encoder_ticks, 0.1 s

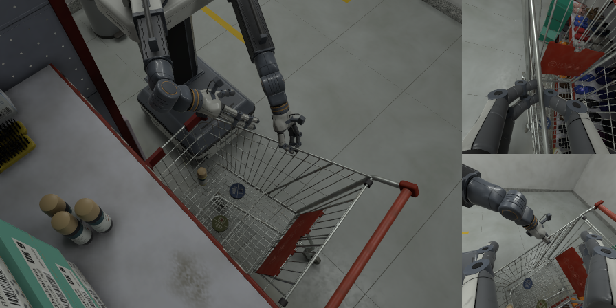R joints 30 94 142 57 -94 -15, 634 -268 1084, 39 74 -54, 92 -31 24, 126, tips 0 -75 146, 12 74 147, -12 74 147. L joints -26 78 229 -13 -39 132, 772 -150 856, 62 -15 -77, 7 -97 24, 0, tips 0 4 144, 12 -8 145, -12 -2 144. Torso joints 673. Camera 1051 -698 1974, -33 31 -89, 69 73 0
2386,3114,142,2700,982,1881,126,0,-75,146,12,74,147,-12,74,147,1747,2934,229,1901,1599,3552,0,0,4,144,12,-8,145,-12,-2,144,673

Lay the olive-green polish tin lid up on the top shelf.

2386,3114,142,2700,983,1881,126,0,-75,146,12,74,147,-12,74,147,1751,2929,210,1919,1606,3522,0,0,-20,128,12,9,137,-12,14,135,673
